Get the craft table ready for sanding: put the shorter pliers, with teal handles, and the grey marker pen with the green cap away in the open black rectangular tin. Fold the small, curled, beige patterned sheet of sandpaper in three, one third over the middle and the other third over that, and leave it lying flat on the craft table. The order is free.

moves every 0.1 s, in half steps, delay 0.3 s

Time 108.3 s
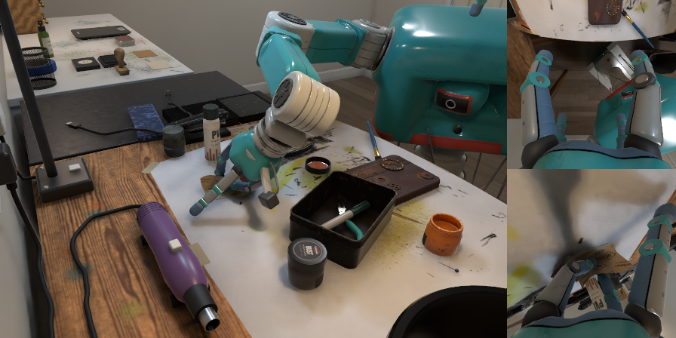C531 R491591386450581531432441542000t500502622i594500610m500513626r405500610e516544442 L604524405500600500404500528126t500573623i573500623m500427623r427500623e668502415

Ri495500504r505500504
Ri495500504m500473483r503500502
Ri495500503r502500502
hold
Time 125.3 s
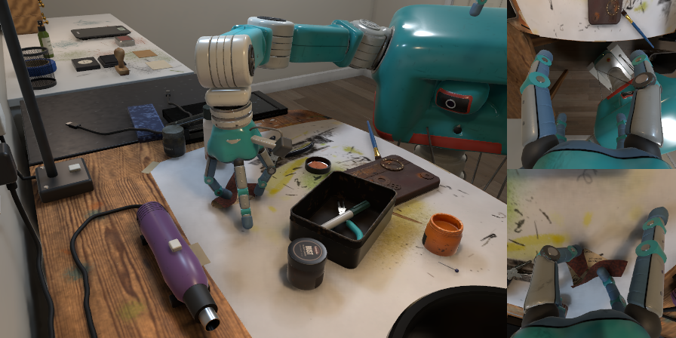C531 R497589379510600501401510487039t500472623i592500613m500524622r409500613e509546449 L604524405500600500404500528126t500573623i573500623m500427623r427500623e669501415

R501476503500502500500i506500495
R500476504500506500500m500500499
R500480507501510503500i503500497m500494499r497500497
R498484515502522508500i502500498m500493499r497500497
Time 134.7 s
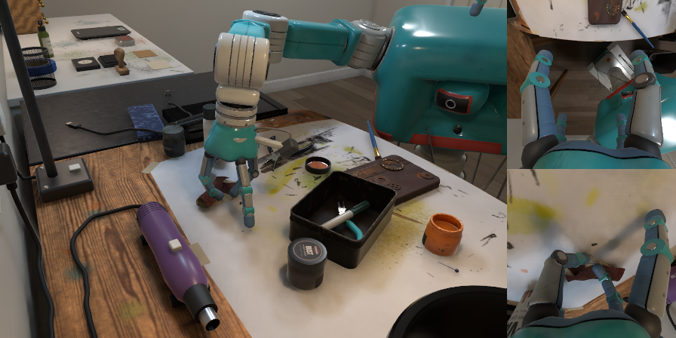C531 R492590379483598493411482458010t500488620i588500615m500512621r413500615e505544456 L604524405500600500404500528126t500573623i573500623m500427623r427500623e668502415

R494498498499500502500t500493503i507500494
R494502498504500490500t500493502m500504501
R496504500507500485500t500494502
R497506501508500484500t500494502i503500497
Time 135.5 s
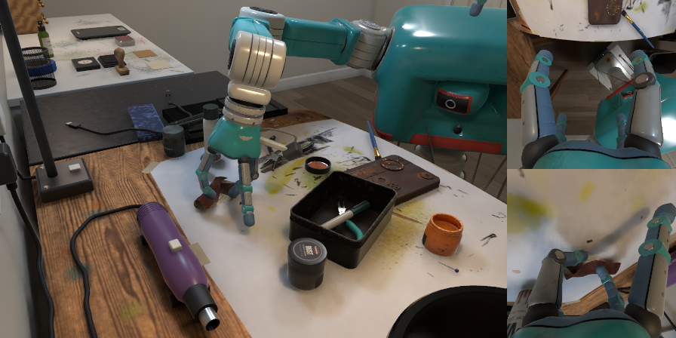C531 R490589378480598491412478458021t500484621i594500610m500519623r404500608e505544455 L604524405500600500404500528126t500573623i573500623m500427623r427500623e668502415

R499508502509502482500t500491504
R499512502507502485500t500490504
R501514503505500492500t500490504
Rt500489504m500500501
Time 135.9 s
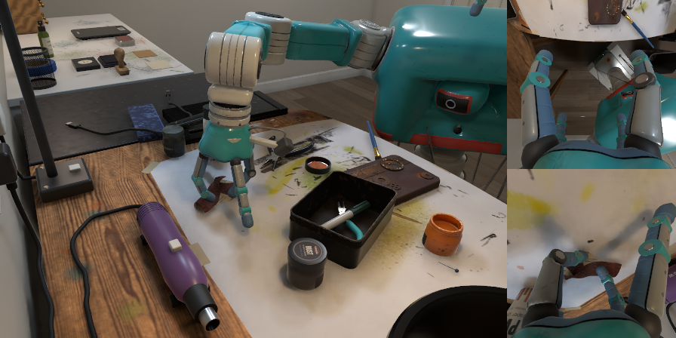C531 R490590378494600497410493458022t500484622i594500610m500519623r404500608e509545449 L604524405500600500404500528126t500573623i573500623m500427623r427500623e668502415

hold
Rt500489504
R502514501
R502514501501500498500t500489505m500501502
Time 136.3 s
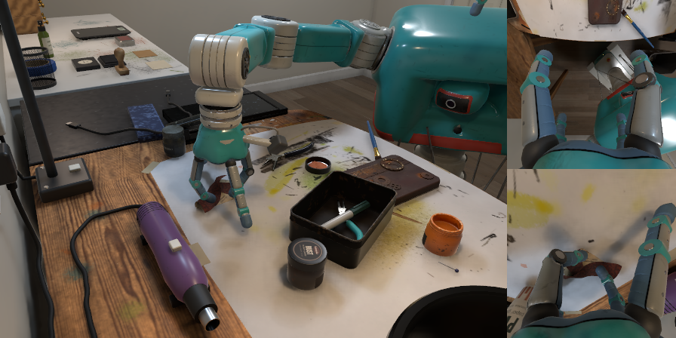C531 R490590378499600499409499458022t500483622i594500610m500518622r404500608e511546447 L604524405500600500404500528126t500573623i573500623m500427623r427500623e668502415

Rt500488505
Rt500494503i502500498m500501501
R503516502t500502499i501500499m500495498r501500501
R505516503t500507497i499500501m500490495r503500503
R505514503t500508497i496500503m500488495r507500505
R503512502i494500504r507500505
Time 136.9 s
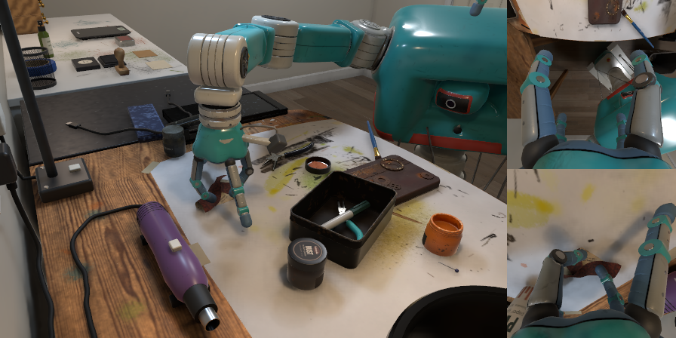C531 R490590378500600499409500458021t500482623i594500610m500517623r404500608e511546447 L604524405500600500404500528126t500573623i573500623m500427623r427500623e668502415

R501510503t500503499i494500504r505500504
R501506503t500500501i494500504r506500504
Ri494500504
Rt500499502i494500503m500499500r506500504
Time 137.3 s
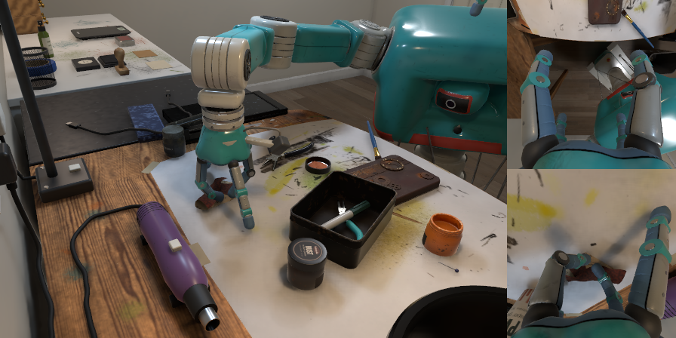C531 R491591378500600500409500458003t500491619i590500614m500508619r410500613e510546448 L604524405500600500404500528126t500573623i573500623m500427623r427500623e668502415

Rt500493505i511500491m500508505r489500492
Rt500495504i512500491m500505504r489500492
Rt500492505i512500491m500508505
R500498500500500500500t500491505m500509505r496500496
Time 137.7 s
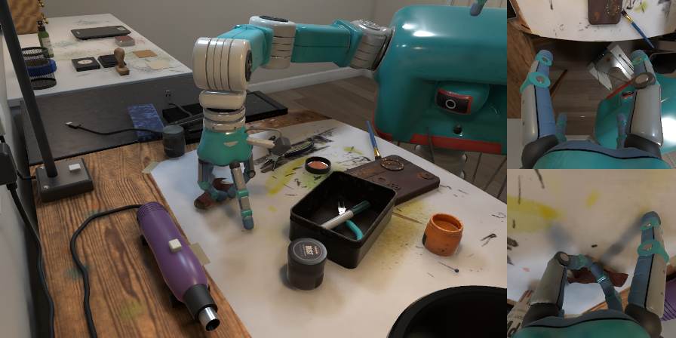C531 R492591378500600500409500458000t500493618i582500618m500506618r416500617e510546448 L604524405500600500404500528126t500573623i573500623m500427623r427500623e668502415

Rt500490506i502500499m500510506
Rt500490505i501500499m500511505
Rt500490505m500511505
Rt500490504m500511504
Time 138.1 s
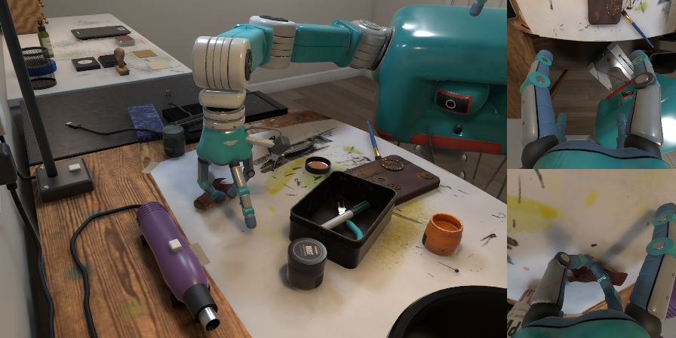C531 R491590378500600500409500458003t500492620i595500609m500508620r405500610e510546448 L604524405500600500404500528126t500573623i573500623m500427623r427500623e668502415

Rt500489504m500512504
R501502503t500489504i502500498m500512504
R501500503t500489504i502500498m500512504
R499496502t500490504i502500498m500511504
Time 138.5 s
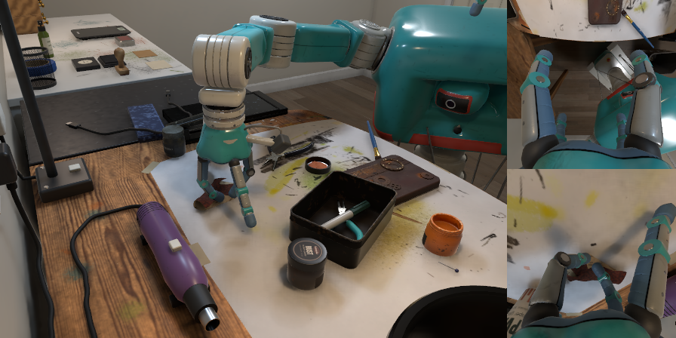C531 R491590378500600499409500458009t500489622i593500611m500511622r404500608e510546448 L604524405500600500404500528126t500573623i573500623m500427623r427500623e668502415

R499494502i502500498
R501490503i502500498
R501488503t500499501i502500498m500504502
R500484500t500506498m500497499
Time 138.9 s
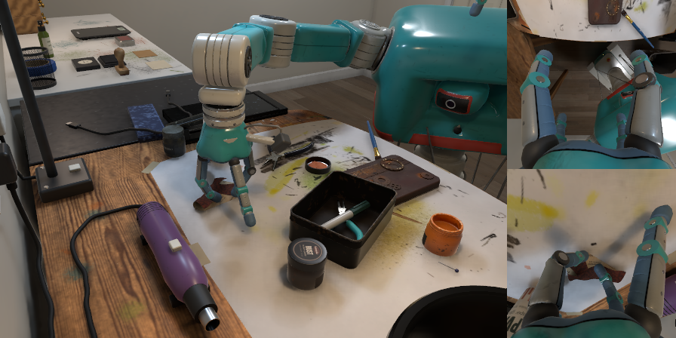C531 R491589378501600500409500458022t500482625i592500612m500517624r404500608e510545448 L604524405500600500404500528126t500573623i573500623m500427623r427500623e668502415

R502482501t500508497m500493497
R502478501m500492497
R501474503
R502472501
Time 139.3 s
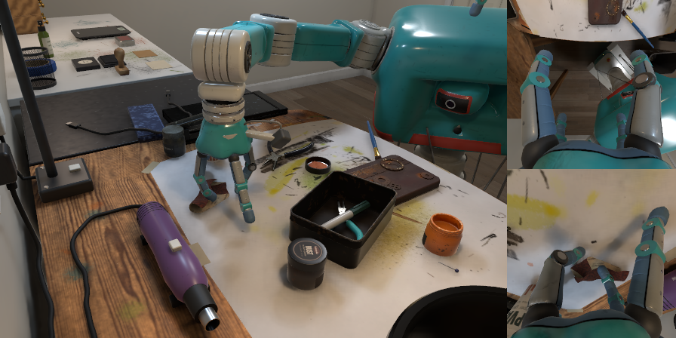C531 R491588378500600500409500458029t500480626i590500614m500522626r404500608e510545448 L604524405500600500404500528126t500573623i573500623m500427623r427500623e668502415

R502474501502500501500
R500480500
hold
hold
